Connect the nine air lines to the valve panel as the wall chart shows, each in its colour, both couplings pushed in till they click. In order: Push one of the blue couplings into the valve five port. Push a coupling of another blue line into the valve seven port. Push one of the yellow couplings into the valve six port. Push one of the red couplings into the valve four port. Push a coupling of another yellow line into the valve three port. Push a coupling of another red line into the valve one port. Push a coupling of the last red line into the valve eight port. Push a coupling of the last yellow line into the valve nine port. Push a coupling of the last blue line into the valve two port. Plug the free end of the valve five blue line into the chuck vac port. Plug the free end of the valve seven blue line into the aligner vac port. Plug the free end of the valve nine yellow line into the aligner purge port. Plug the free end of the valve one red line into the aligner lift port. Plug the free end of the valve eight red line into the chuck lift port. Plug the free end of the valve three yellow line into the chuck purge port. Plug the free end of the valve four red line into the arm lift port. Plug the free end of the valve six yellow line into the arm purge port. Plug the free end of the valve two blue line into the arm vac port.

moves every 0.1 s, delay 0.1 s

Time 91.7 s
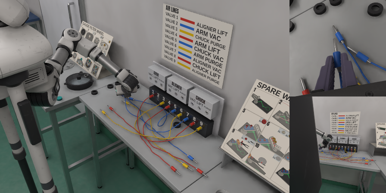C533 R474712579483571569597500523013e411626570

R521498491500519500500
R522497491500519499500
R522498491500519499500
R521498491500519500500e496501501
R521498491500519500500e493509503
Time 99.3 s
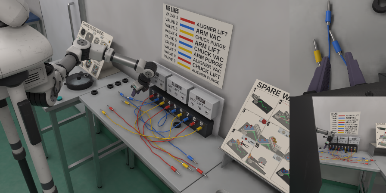C533 R488715581464587534568500573028e422639570

hold
R494508506500500501497
R487515512
R486519512499500500500
R491519509
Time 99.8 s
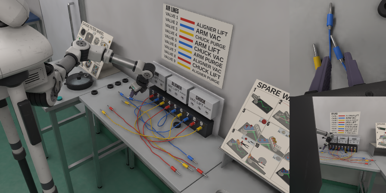C533 R485719584463586534567500574025e421641570

R495519505
R499517502
R501511500
hold
R500504500500500500475
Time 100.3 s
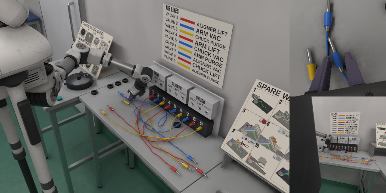C533 R483726586463587533567501574025e419645571

hold
hold
hold
hold
hold
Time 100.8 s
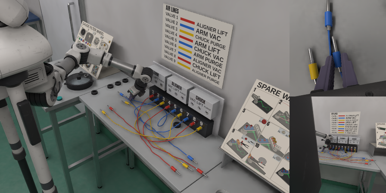C533 R483726586462586533567502574013e420645571

hold
hold
R503487501501504499500
R505470499501508499500
R511464490500512499500
R518470480500516500500
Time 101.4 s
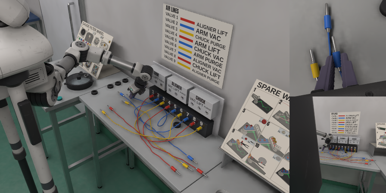C533 R484718585465587536573500569013e418639571

R524480474500519500500
R526487472500520500500
R526490471500520500500
R526490470500520500500
R526490470499520500500
